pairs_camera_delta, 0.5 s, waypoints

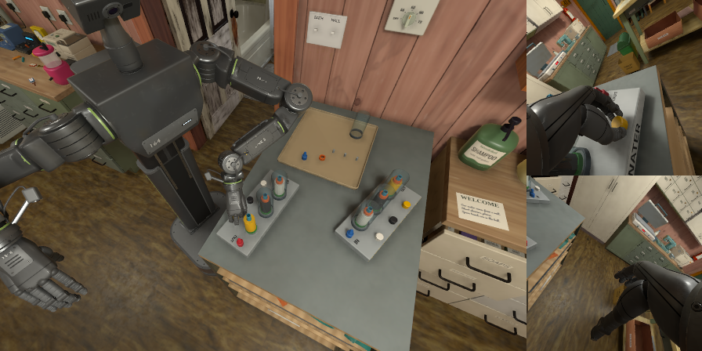R -383 196 466, 4 58 82, 75 53 -41, 81, tips 13 -10 103, 18 89 104, 3 90 105, -11 90 102, -24 88 86. L -99 141 814, 1 59 81, -14 -80 59, 16, tips 12 -23 105, 21 -51 106, 5 -54 105, -9 -36 47, -18 -35 43. Base. Camera 1651, -4 -58 -81

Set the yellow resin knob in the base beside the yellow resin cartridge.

R: position x=+0 y=+0 z=+0 rotation rx=-0.1 ry=+0.0 rz=+0.0 thumb thumb_x=+0 thumb_y=+0 thumb_z=+0 | L: position x=+0 y=-8 z=-11 rotation rx=+0.9 ry=+1.0 rz=-0.8 grip=+10 thumb thumb_x=+0 thumb_y=+5 thumb_z=+0 index index_x=+0 index_y=-7 index_z=+0 middle middle_x=+0 middle_y=-5 middle_z=+0 ring ring_x=+0 ring_y=+0 ring_z=+1 little little_x=+0 little_y=+0 little_z=+1 | base forward=+0 left=+0 turn_left=+0.0
